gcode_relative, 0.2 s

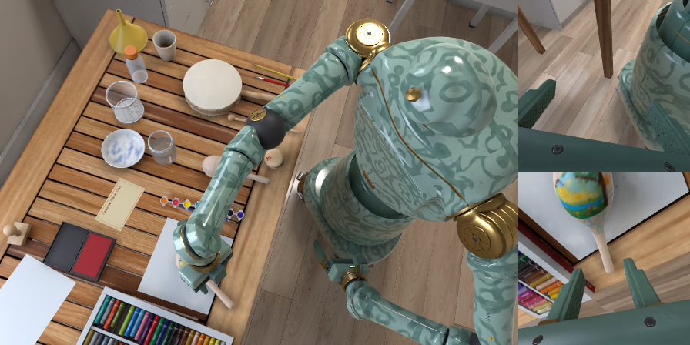R 680 58 829, 3 28 -96, -94 -33 -12, 47. L 311 112 600, -21 -80 -56, -87 42 -27, 110. Camera 683 150 1767, -22 -28 -94, -89 46 7

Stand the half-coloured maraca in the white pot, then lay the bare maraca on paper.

T1 G91 G1 X2.8 Y-3.8 Z-21.3 A0.0 B0.0 C0.0 S40.0
